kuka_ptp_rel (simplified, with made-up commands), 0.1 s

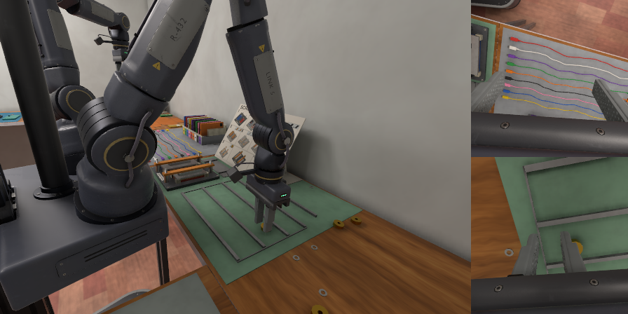R joints 5 25 -28 125 -14 23 -2, 320 -350 66, 0 1 -100, 25 97 1, 26. L joints 15 -1 -17 85 -17 85 -32, 321 481 365, 0 0 -100, 0 100 0, 110. Torso joints 562. Base. Camera -60 -624 408, 66 66 -35, 72 -69 4

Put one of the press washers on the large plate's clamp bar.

R: PTP_REL {A1 5.45, A2 0.13, A3 1.77, A4 -3.13, A5 1.13, A6 1.60, A7 -4.96}
